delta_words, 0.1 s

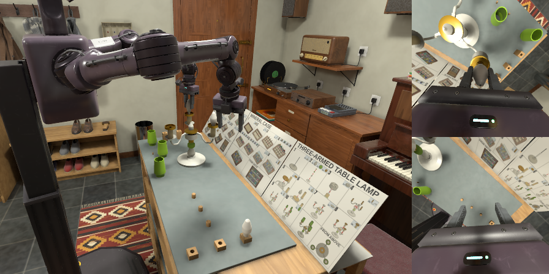R 95 345 864, 9 98 19, 91 0 -42, 68. L -89 421 1357, -1 100 -1, -76 0 65, 33. Base. Camera 714, 1 41 91, 100 -1 0

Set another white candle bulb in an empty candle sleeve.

R right 0 L down 4 away 1 close 33 B500500500
